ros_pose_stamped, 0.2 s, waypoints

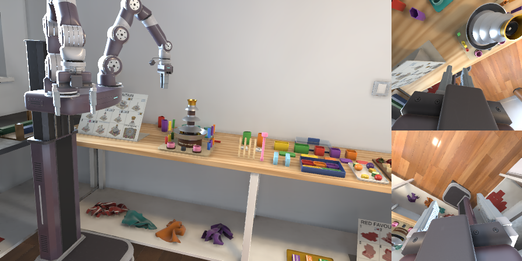R 273 -406 1138, 0 0 -100, -71 -70 0, 94. L 271 415 1140, 0 0 -100, 72 -70 0, 24. Base. Camera 858 -1214 1337, -22 94 -25, 97 24 6
right_pose: {position: {x: 0.2734, y: -0.4062, z: 1.1378}, orientation: {x: -0.922, y: 0.388, z: -0.001, w: 0.002}}
right_gripper: {position: 0.0940}
left_pose: {position: {x: 0.2712, y: 0.4148, z: 1.1396}, orientation: {x: 0.922, y: 0.388, z: 0.001, w: 0.000}}
left_gripper: {position: 0.0239}
base: {forward: 0.0000, left: 0.0000, turn_left: 0.000}

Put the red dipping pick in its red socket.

right_pose: {position: {x: 0.2749, y: -0.4071, z: 1.1370}, orientation: {x: -0.922, y: 0.388, z: 0.000, w: 0.002}}
left_pose: {position: {x: 0.2727, y: 0.4138, z: 1.1395}, orientation: {x: 0.921, y: 0.388, z: 0.000, w: -0.001}}
base: {forward: 0.0223, left: -0.0131, turn_left: 0.023}
